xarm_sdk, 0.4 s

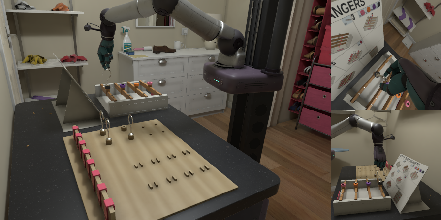R 591 -266 957, -14 37 -92, 32 -86 -40, 11, tips 15 29 125, 15 65 126, 6 43 71, -10 41 64, -22 40 58. Base. Camera 649 987 1223, -27 -89 -37, -96 27 3
arm.set_servo_cartesian([590.7, -266.4, 956.6, -156.6, 0.0, 20.6])
arm.set_gripper_position(94)
arm.move_thumb(14.7, 28.7, 124.6)
arm.move_index(15.0, 65.2, 125.5)
arm.move_middle(6.4, 43.4, 71.4)
arm.move_ring(-9.7, 40.5, 63.9)
arm.move_little(-21.7, 39.5, 57.8)
base.move(0.0, 0.0, 0.0)

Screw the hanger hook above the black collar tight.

arm.set_servo_cartesian([590.0, -268.3, 972.7, -156.9, 0.1, 84.4])
arm.move_thumb(14.8, 28.8, 124.6)
arm.move_index(14.7, 65.2, 125.5)
arm.move_middle(6.4, 43.4, 73.4)
arm.move_ring(-9.7, 40.6, 65.1)
arm.move_little(-20.7, 39.6, 59.3)
base.move(0.1, 0.1, 0.0)
